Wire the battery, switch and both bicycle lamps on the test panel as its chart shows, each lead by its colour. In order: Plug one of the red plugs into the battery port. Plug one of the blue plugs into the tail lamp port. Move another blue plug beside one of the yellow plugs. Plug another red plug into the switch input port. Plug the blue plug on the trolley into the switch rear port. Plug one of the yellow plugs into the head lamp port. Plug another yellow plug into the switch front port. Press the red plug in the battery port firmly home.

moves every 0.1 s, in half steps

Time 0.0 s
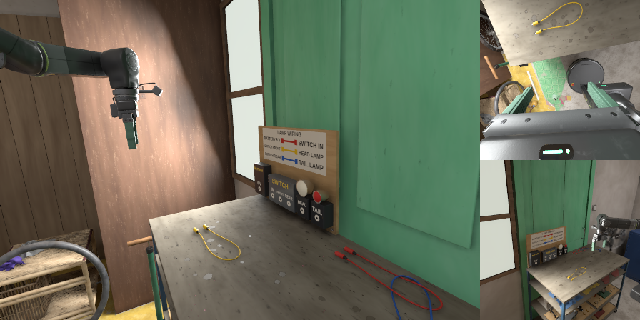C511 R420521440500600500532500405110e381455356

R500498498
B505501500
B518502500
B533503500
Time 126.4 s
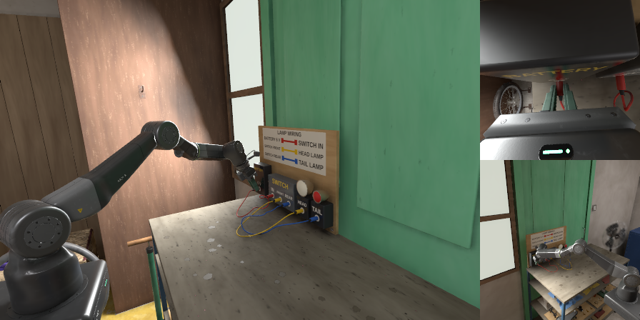C511 R515596549540590518542500409012e429517477

hold
hold
R500500504
R494500500
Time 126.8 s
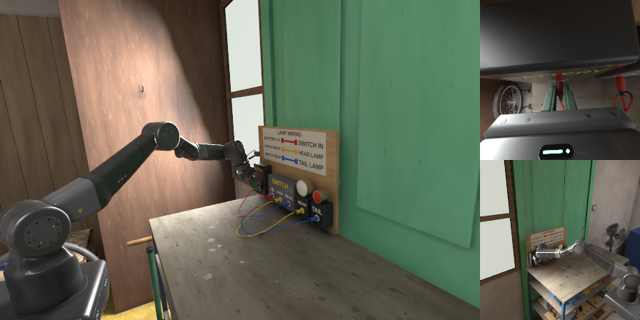C511 R515596549540590518542500409012e429517477

hold
R494500498
R494500498500500500500
hold
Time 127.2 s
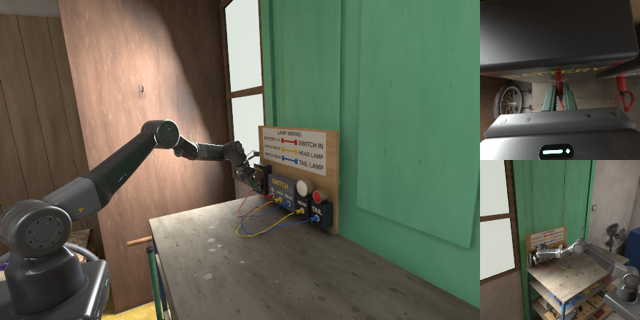C511 R515596549541589519542500409012e429516477

R496500498500500500518
hold
hold
R494500500
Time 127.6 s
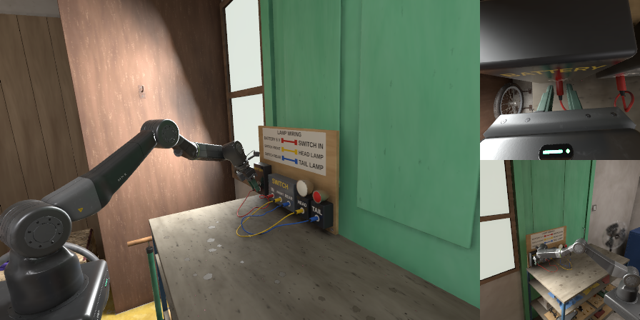C511 R515596549541589520542500409031e429515476

R494498500
R484482495
R469460488
R455440483
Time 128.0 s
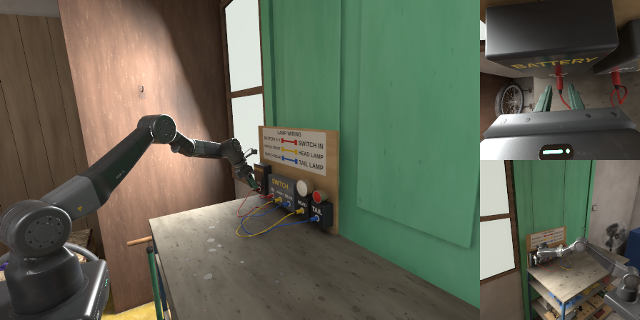C511 R511591547541589520542500409030e426509474

R445432477498500500540
R438430474498500500540
R436432472500500500540
R436432474500500500540
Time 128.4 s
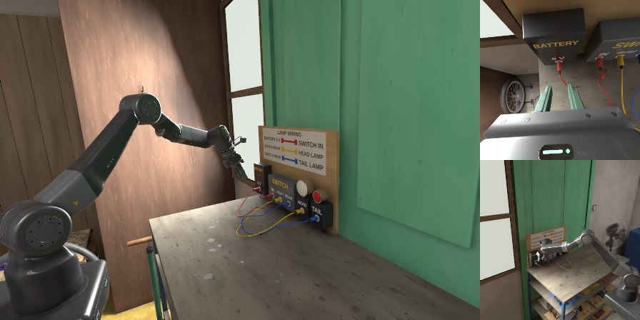C511 R499576541542589520542500409030e417492467

R440436475498500500540
R451450479498500500540
R463466486500500502540
R482482493500500502538
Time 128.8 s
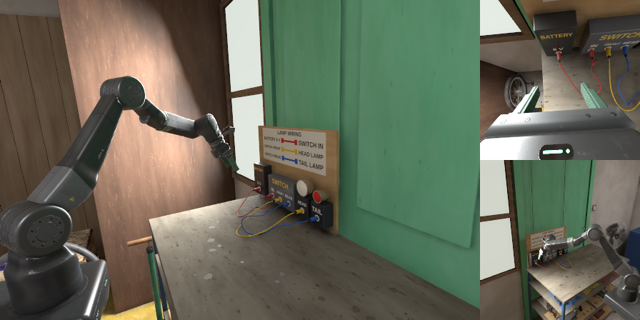C511 R488564536541589520542500409093e409481460

hold
hold
hold
hold
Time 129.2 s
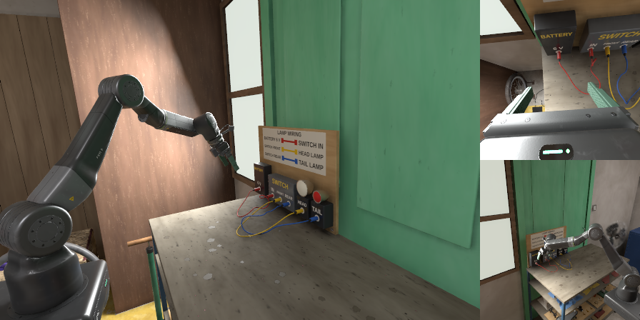C511 R487563536541589519542500409110e408480459

hold
hold
hold
hold
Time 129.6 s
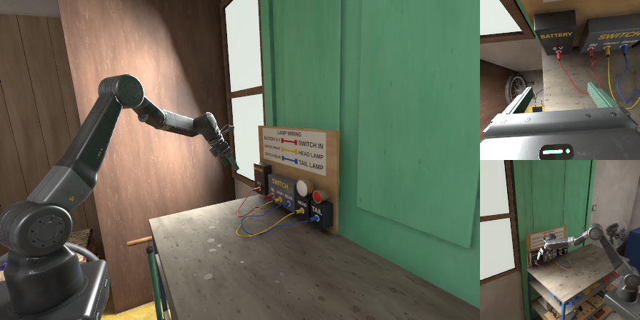C511 R487563536541589519542500409110e408480459

hold
hold
hold
hold
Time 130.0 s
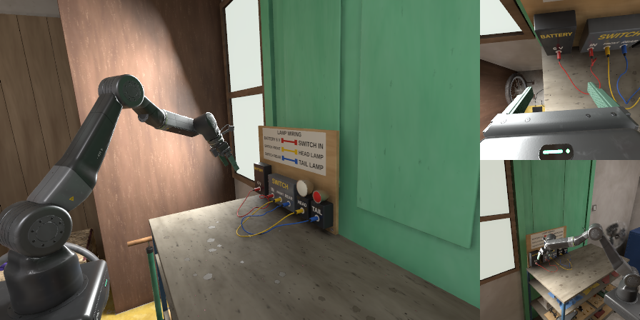C511 R487563536541589519542500409110e408480459

done
